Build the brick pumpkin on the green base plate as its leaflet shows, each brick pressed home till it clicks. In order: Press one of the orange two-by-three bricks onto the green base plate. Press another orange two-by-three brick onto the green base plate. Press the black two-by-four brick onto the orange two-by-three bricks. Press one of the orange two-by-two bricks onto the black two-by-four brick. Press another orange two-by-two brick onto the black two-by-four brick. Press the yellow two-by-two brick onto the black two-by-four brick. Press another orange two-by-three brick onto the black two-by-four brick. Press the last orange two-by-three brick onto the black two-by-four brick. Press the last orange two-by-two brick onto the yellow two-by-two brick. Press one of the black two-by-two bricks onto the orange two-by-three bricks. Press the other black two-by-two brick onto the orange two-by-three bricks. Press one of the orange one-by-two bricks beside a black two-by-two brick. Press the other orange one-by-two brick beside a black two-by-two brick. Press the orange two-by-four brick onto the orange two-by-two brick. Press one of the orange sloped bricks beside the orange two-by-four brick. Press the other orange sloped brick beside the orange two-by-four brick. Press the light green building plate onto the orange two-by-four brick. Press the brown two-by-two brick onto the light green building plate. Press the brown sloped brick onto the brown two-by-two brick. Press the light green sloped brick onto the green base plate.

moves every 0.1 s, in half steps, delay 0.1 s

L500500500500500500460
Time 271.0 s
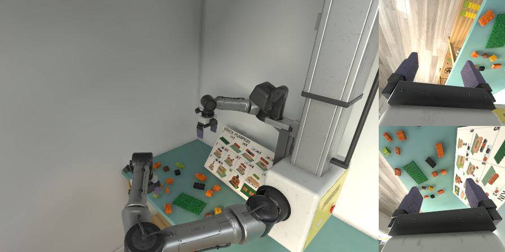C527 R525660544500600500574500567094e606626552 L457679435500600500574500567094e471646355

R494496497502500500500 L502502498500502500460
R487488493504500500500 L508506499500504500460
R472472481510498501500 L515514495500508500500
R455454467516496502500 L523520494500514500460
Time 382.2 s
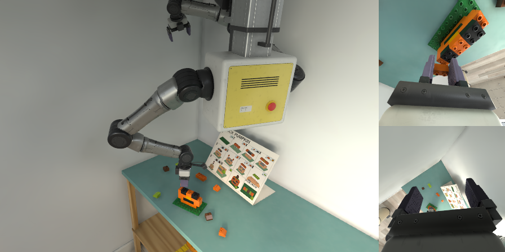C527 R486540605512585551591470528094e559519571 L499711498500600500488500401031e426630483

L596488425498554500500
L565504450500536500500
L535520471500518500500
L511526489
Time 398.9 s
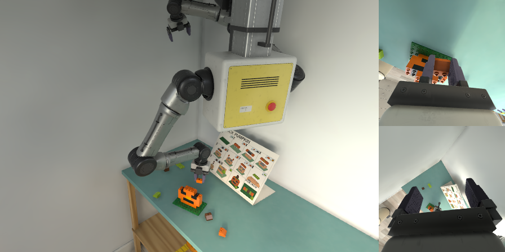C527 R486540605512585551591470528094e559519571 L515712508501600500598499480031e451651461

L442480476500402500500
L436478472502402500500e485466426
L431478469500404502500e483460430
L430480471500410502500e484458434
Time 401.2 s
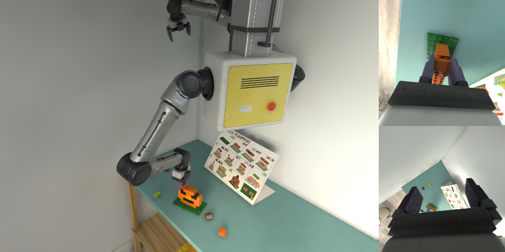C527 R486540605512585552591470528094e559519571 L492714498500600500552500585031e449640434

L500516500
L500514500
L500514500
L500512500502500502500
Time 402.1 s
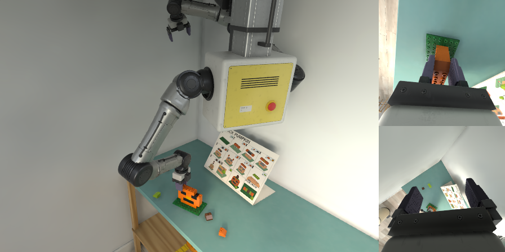C527 R486540605512585551591470528094e559519571 L492717498500600500552500586031e450641435

hold
hold
hold
hold
L500482500
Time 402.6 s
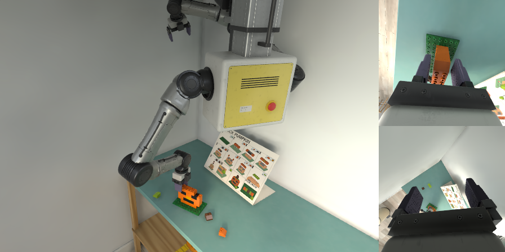C527 R486540605512585551591470528094e559519571 L492717498500600500552500586046e450641434

L502462498
L516438483e487484485
L534426465500496500500e495482473
L560446438500494500500e518484456
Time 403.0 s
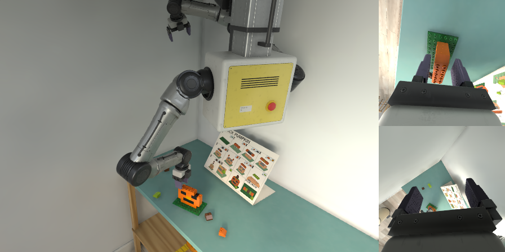C527 R486540605512585552591470528094e559519571 L493710497500600500552500586046e449639433

L578476417500494500500
L592496404500492500500
L592498402500490500500
L592500404500490500500e562484438
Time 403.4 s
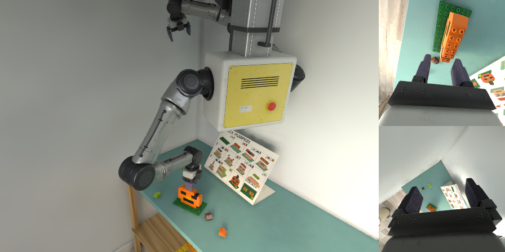C527 R486540605512585551591470528094e559519571 L507703482500600500548500588046e456637422

L592502404500492500500e562480444
L591504406500492500500e564478446
L590510406498490500500e565476448
L583534412498490500500e564484462
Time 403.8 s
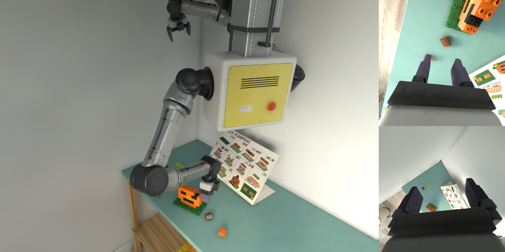C527 R486540605512585551591470528094e559519571 L526703462500600500542500591046e469632409

L574560423500492500500e560496478
L554586443500494498500e551514497
L536596463500496498500e541526512
L516582483500496500500e528526519
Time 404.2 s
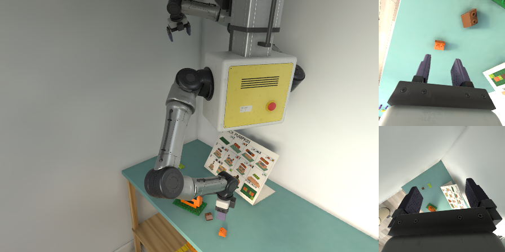C527 R486540605512585551591470528094e559519571 L541714446500600500537500593046e481632404

L505554494
L500526500
hold
L500500500
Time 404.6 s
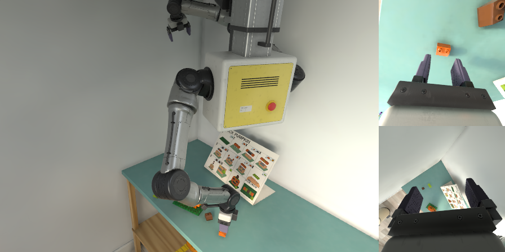C527 R486540605512585551591470528094e559519571 L543727444500600500535500594046e485636407

hold
hold
hold
L500510500
L500522502
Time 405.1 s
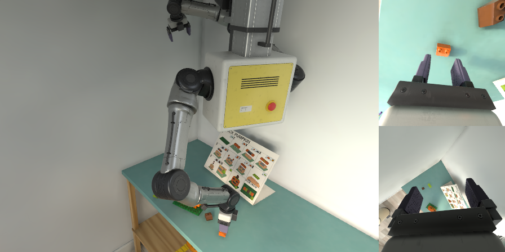C527 R486540605512585552591470528094e559519571 L543727444500600500535500594046e485636407

L502538504
L502548502
L500544500
L498530500
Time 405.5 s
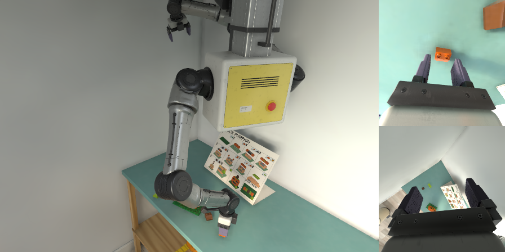C527 R486540605512585551591470528094e559519571 L543734445500600500535500594046e488638410

L498514500
hold
L500500500
L500500500500500500460
L500500500500500500460
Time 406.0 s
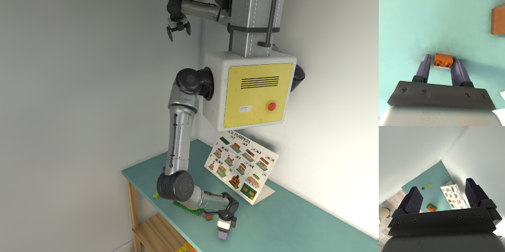C527 R486540605512585551591470528094e559519571 L543738444500600500535500594046e489640411

L500500500500500500460
L500500500500500500460
hold
hold
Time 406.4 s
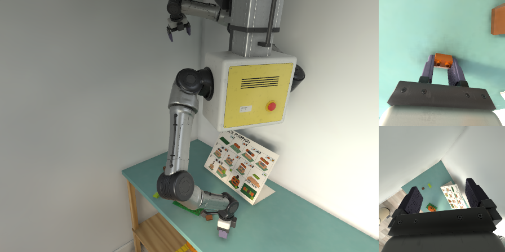C527 R486540605512585552591470528094e559519571 L543738444500600500535500594031e489640411

hold
hold
L500482502e488496497
L497460506
L479434526500504500500
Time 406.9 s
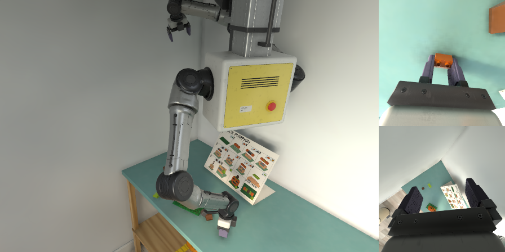C527 R486540605512585552591470528094e559519571 L543735445500600500535500594031e488640411

L463420553500508500500
L442422579500512500500e436498514
L433432594500514500500e431508529
L426438603500516500500e434514540
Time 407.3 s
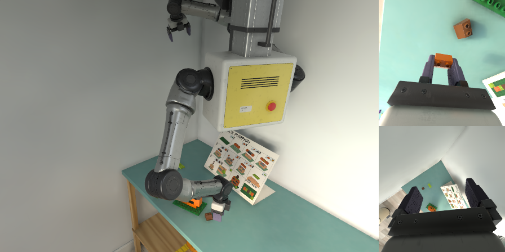C527 R486540605512585552591470528094e559519571 L535720456500600500540500591031e479637410

L428438603500516500500e439516544
L430440600500514502500e443518549
L435448592500512502500
L451476568500508500500
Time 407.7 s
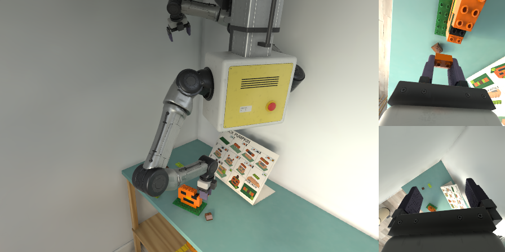C527 R486540605512585552591470528094e559519571 L520708477500600500550500587031e466640419

L472504539500504500500
L488520515
L497518506
L500512502
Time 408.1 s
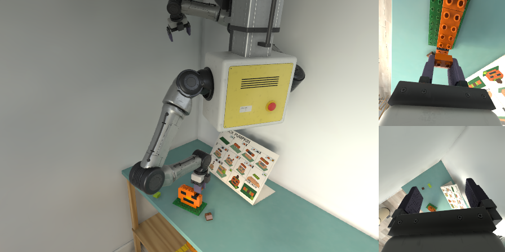C527 R486540605512585552591470528094e559519571 L515708484500600500552500585031e462642425

L500508500
hold
hold
hold
L502508500
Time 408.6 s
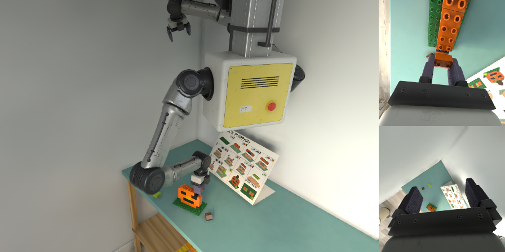C527 R486540605512585552591470528094e559519571 L515709484500600500552500585031e463643425

L502514498
L502520500
L498520500
L498520502
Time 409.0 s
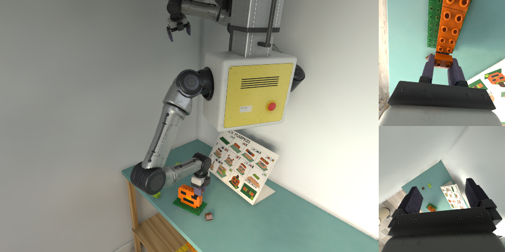C527 R486540605512585551591470528094e559519571 L515712484500600500552500585031e463643425

L498518502
L498518500
L498516500
L500514500
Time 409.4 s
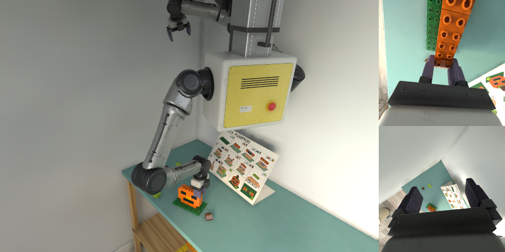C527 R486540605512585552591470528094e559519571 L515716484500600500552500585031e464644426

L500514500
L500514500498500498500
hold
hold
L500504500500500500511e493500505
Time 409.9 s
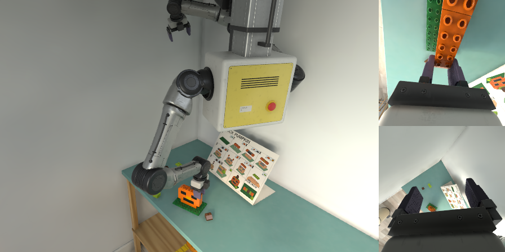C527 R486540605512585551591470528094e559519571 L515717484500600500552500585031e464644426

L500500500500500500515
hold
hold
hold
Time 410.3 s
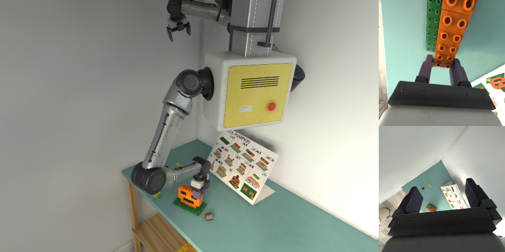C527 R486540605512585552591470528094e559519571 L515717484500600500552500585044e463644427

hold
hold
L500480500
L498458504
L491434527500504500500
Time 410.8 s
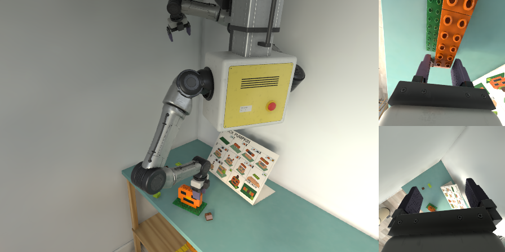C527 R486540605512585552591470528094e559519571 L515716484500600500552500585046e463644427

L482426557500506500500
L473448596500508500500e484530565
L464480621500510500500e487542593
L461498637500512500500e490544607
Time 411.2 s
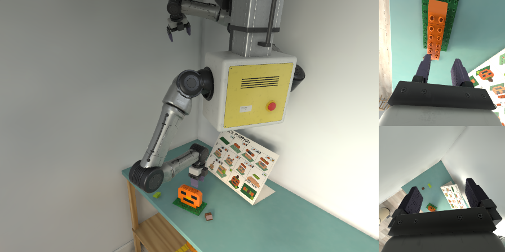C527 R486540605512585551591470528094e559519571 L512703494500600500555500584046e460646432

L461500637500514500500
L459500635500514500500
L459498635500514500500
L459498635500514500500
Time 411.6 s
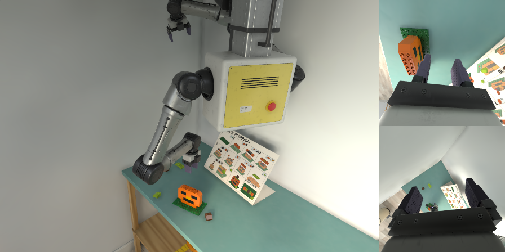C527 R486540605512585552591470528094e559519571 L504703522500600499563500578046e459654454

L459500635500516500500
L459502633502516500500e493498614
L461508633502514500500e497492614
L462530627502512500500
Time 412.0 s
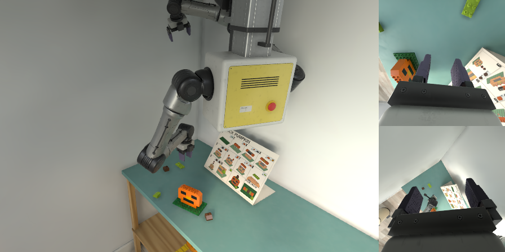C527 R486540605512585552591470528094e559519571 L495703550500600499571500571046e459656477

L467556615500512500500
L476586584500510500500
L482602557502508500500
L492592525502506500500
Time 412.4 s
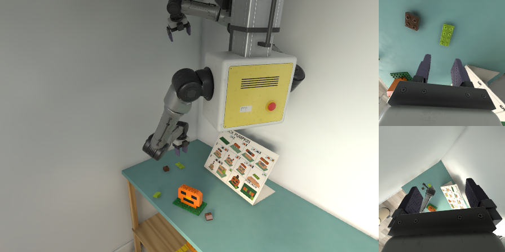C527 R486540605512585552591470528094e559519571 L488713573500600499576500565046e462654497

L497564508
L500532498
L500512496
hold
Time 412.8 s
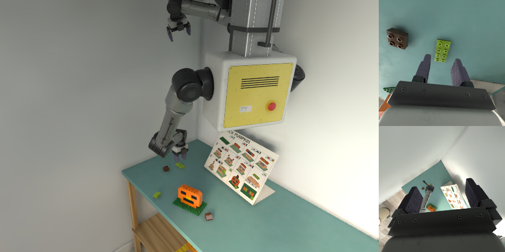C527 R486540605512585552591470528094e559519571 L487727577500600499578500563046e467654503

hold
L500510500
L500522502
L502538502500498500500
